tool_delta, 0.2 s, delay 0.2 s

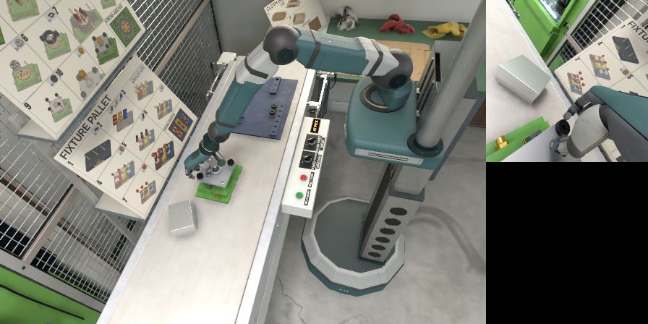R -286 980 693, 0 100 0, -99 0 -10, 24, tips 15 20 125, 15 74 126, 7 44 69. Base. Camera 1077, -10 79 60, 99 12 0

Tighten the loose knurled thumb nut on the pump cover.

R498510499505500501499t500500500i500499500m499500505 B500500500
